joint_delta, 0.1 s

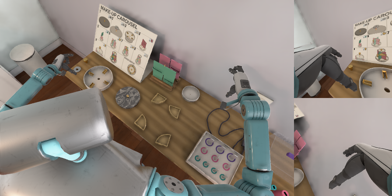R joints 44 61 -21 104 59 -48 12, 601 -354 301, 48 13 -87, 84 22 50, 96, tips 15 -12 123, 21 106 124, 4 106 125. L joints -18 53 20 112 27 -35 63, 484 490 137, 55 -20 -81, -74 -58 -35, 72, tips 15 12 123, 15 -105 124, 7 -44 74. Torso joints 318. Base. Camera 66 -178 923, 44 19 -88, 41 -91 1

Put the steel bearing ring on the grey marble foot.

R499499500499499501500500t500500500 L503520521516413419442499t500500500i500500501m500500500 B500500500
